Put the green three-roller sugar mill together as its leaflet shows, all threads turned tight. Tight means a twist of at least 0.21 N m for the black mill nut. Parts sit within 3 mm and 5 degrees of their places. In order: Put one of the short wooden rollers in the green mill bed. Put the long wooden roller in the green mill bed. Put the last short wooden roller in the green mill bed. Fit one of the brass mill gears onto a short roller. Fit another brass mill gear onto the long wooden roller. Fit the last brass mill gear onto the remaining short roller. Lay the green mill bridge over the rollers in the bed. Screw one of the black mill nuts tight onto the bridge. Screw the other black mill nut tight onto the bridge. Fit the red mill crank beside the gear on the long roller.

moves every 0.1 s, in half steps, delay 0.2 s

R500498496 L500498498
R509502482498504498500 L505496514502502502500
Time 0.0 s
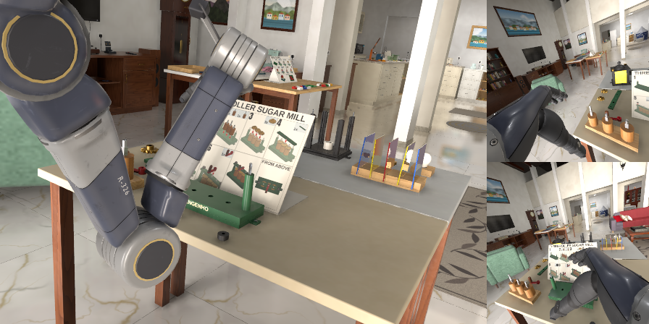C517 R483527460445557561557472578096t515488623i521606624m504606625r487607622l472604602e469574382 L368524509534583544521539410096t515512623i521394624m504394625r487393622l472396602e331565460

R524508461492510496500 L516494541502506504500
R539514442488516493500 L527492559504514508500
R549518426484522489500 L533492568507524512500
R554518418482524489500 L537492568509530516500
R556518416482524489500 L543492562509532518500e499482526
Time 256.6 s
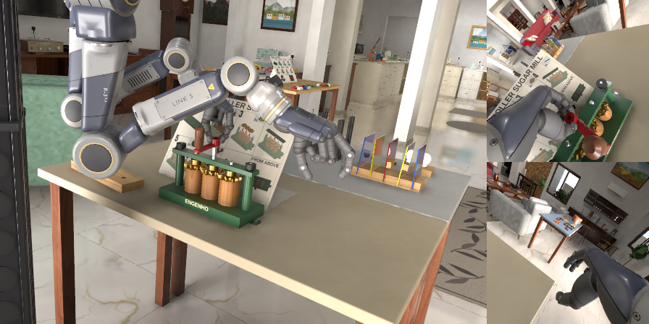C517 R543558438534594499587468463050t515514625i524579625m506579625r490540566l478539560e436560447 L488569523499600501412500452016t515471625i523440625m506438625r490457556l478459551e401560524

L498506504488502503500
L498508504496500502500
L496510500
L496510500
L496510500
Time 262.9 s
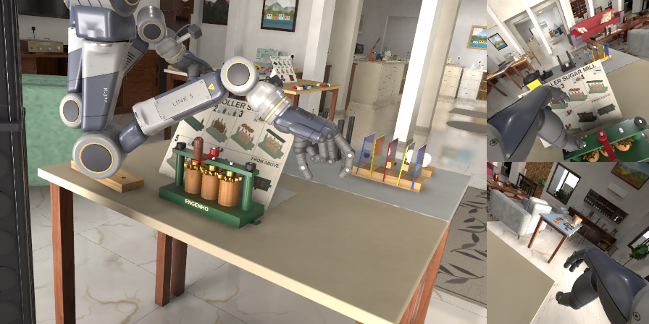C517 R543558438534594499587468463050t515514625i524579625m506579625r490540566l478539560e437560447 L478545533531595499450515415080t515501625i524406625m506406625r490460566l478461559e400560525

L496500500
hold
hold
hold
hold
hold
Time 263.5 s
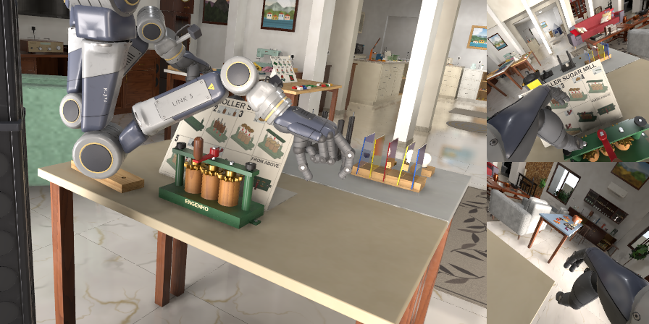C517 R543558438534594499587468463050t515514625i524579625m506579625r490540566l478539560e436560447 L478545533531595499450515415080t515501625i524406625m506406625r490460566l478461559e399560525

hold
hold
hold
hold
hold
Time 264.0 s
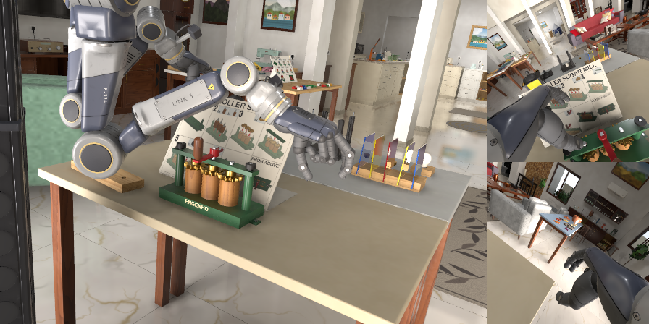C517 R543558438534594499587468463050t515514625i524579625m506579625r490540566l478539560e436560447 L478545533531595499450515415080t515501625i524406625m506406625r490460566l478461559e400560525

done
